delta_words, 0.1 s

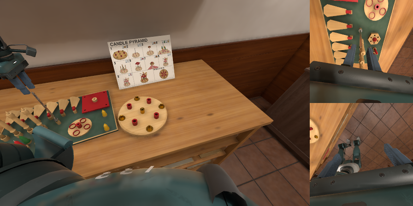R 402 23 138, 0 100 0, 92 0 -39, 110. L -504 317 388, 0 100 -6, 21 -5 -98, 28. Base. Head 23 46. Camera 557, 0 72 70, 100 0 0

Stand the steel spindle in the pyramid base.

R right 0 L right 1 down 7 tipaway 0 E499500
